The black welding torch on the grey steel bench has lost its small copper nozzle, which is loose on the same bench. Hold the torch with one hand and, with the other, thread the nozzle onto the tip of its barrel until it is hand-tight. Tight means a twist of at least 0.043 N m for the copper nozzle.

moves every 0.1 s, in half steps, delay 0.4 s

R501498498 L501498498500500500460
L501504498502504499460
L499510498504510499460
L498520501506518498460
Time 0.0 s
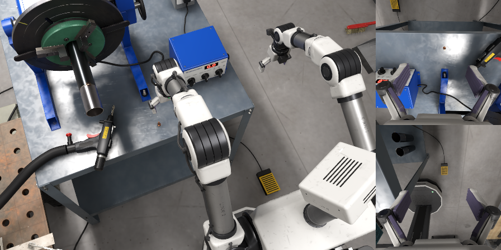C566 R589824465500600500593500536096e613728402 L483777394500600500407500465096e509690326

L496528501509524495478
L495536504511530495500
L494540502513534494500
L495542504513536494500
L495542504513536494500
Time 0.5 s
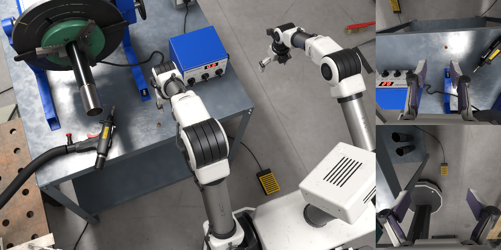C566 R589824466500600500593500536096e613728402 L483780395501600503404502473039e508691326

L495542504513536494500
L494544502513536494500
L494542502514536496500
L497542503513536494500
L497542503513536494500
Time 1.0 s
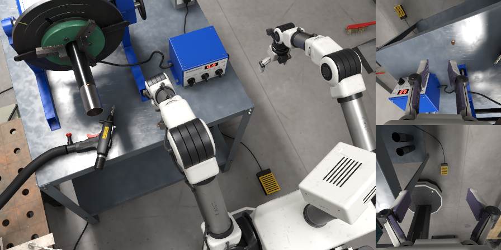C566 R589824465500600500593500536096e613728402 L481791396509599512400509504036e500693327

L495542504513536494500
L494542502513536494500
L495542504513536494500
L497542503513536494500
L497542503514536496500
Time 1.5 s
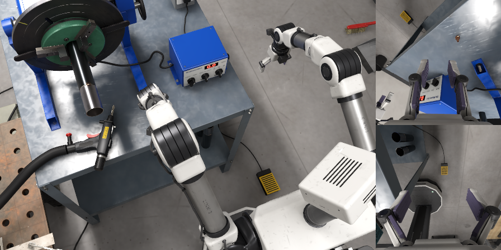C566 R589824465500600500593500536096e613728402 L479803398519596518408511537036e491699330

L495542504515536496500
L493540504515536494500
L489536505513536494500
L486534508513536494500
L482528511513534494500
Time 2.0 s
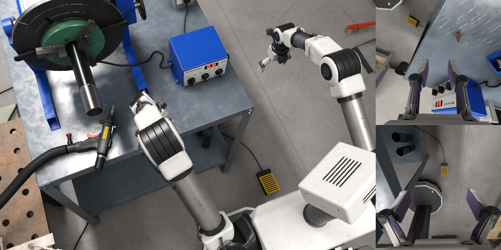C566 R589824466500600500593500536096e613728402 L478814399530593521425510566036e482707333

L481522514511530495500
L480516512510526497500
L484514511508522498500
L488510508508516498500
L493506504506512498500
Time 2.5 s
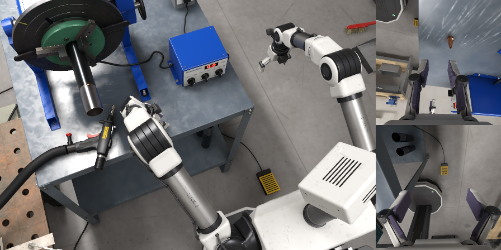C566 R589824466500600500593500536096e613728402 L474823402542589520450504586036e474718338

L497502503
L500500500
hold
hold
hold
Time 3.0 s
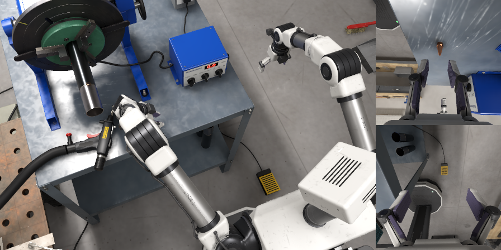C566 R589824465500600500593500536096e613728402 L470827404547587518464500593036e471726341

hold
hold
L503496497
hold
L503496497
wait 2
L501500498
L501510498
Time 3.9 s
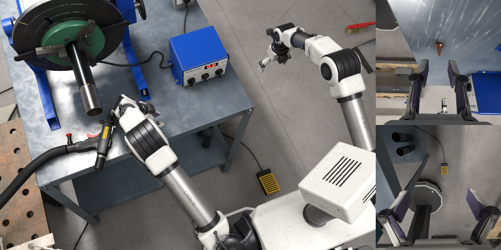C566 R589824465500600500593500536096e613728402 L470826404547587518464500593036e471726341

L501522498
L502532499500502500500
L500534500
L500530500
L499522498
L501512498
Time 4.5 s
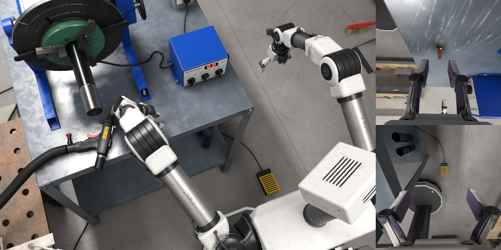C566 R589824465500600500593500536096e613728402 L470830404547587518464500593036e471727342

hold
hold
hold
L506500498
L508502500500498500500
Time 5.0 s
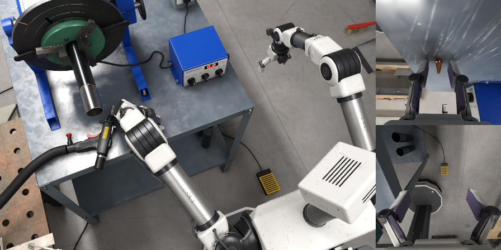C566 R589824465500600500593500536096e613728402 L470836404547587517465500594036e470732345

L509502502
L509502502
L509504502
L508506500
L501498498
hold
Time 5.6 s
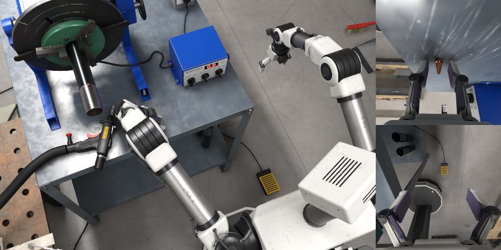C566 R589824465500600500593500536096e613728402 L471837405547587518464500593036e471733345

hold
hold
hold
hold
L497498497500500500464
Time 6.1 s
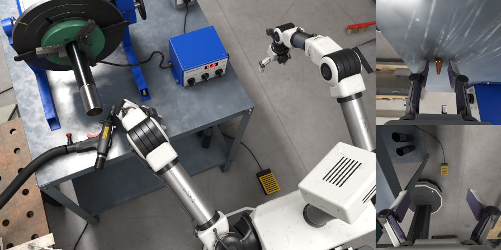C566 R589824465500600500593500536096e613728402 L471837405547587518464500593036e471733346

L495498495
hold
hold
hold
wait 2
L509482502501502502500
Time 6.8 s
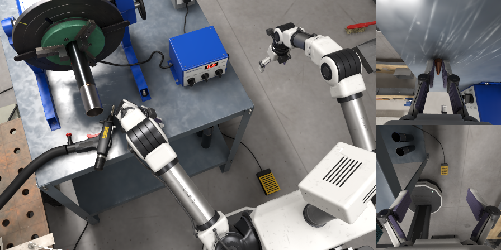C566 R589824465500600500593500536096e613728402 L470837405547586518464500593013e471733345

L519466507
L540460518
L562468529
L581482540
L591492546
L596498548
L596498548
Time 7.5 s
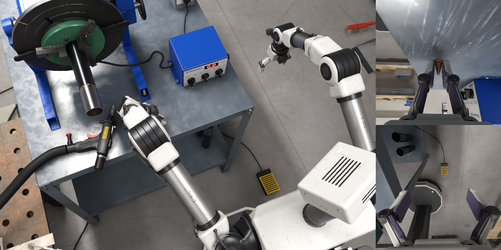C566 R588824465500600500593500536096e613728402 L474832406546587518465500594013e474729346

L594498549
L596498548
L598498548
L596498548
L594498547
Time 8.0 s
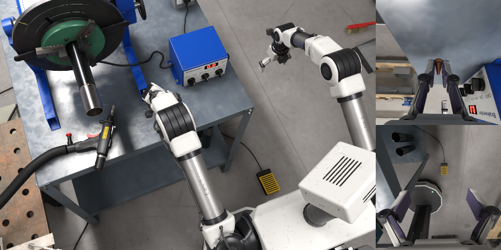C566 R589824466500600500593500536096e613728402 L496830418546587517465500594013e492727356

L594500547
L586500543
L579500539
L567504534
L557512528
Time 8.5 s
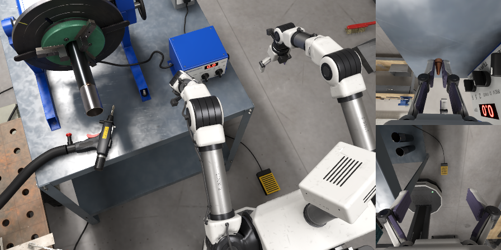C566 R589824466500600500593500536096e613728402 L520830431546587517465500594013e512731363

L541522520
L526526514
L514526506
L509520502
hold
